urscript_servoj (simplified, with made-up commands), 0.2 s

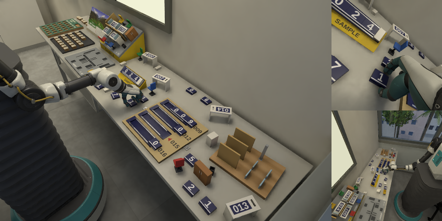R joints 10 1 74 -6 -48 11, 501 -253 19, 0 0 -100, 99 -14 0, 45, tips 15 17 124, 23 76 126, 7 77 125, -10 40 66, -22 39 60. Torso joints 458. Base. Camera 0 -987 754, 53 52 -68, 69 -72 -1
servoj([0.1701, 0.0188, 1.2999, -0.0984, -0.8296, 0.1893])
rq_move(135)
set_thumb([0.015, 0.017, 0.124])
set_index([0.023, 0.076, 0.126])
set_middle([0.007, 0.077, 0.125])
set_ring([-0.010, 0.040, 0.066])
set_little([-0.022, 0.039, 0.060])
set_torso([0.458])
set_base([0.000, 0.000, 0.0000])

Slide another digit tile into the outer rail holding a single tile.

servoj([0.1728, 0.0178, 1.2749, -0.1022, -0.8066, 0.1927])
rq_move(136)
set_index([0.023, 0.076, 0.125])
set_middle([0.007, 0.078, 0.125])
set_little([-0.021, 0.039, 0.060])
set_base([0.000, 0.000, -0.0001])
